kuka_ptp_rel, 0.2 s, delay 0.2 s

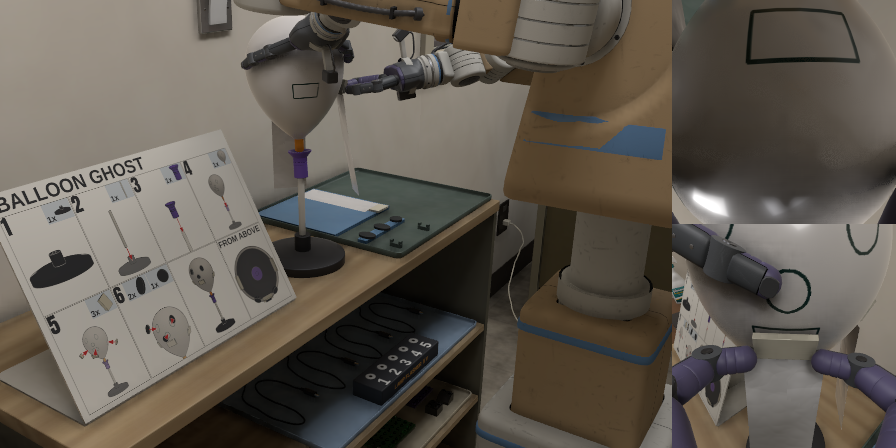R joints 39 41 -47 109 -19 -11 155, 510 -76 307, 62 77 -15, 76 -63 -13, 35, tips 0 -26 130, 0 26 131. L joints 98 17 -90 99 -49 -36 39, 550 -7 359, 73 -45 -52, 52 85 0, 126, tips 0 91 135, 0 -90 136. Torso joints 536. Base. Camera -241 1013 560, 53 -77 -36, -82 -57 0

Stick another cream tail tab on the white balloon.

R: PTP_REL {A1 0.23, A2 -0.21, A3 -0.06, A4 -0.19, A5 -0.09, A6 -0.07, A7 0.05}
R: GRIP(20.6)
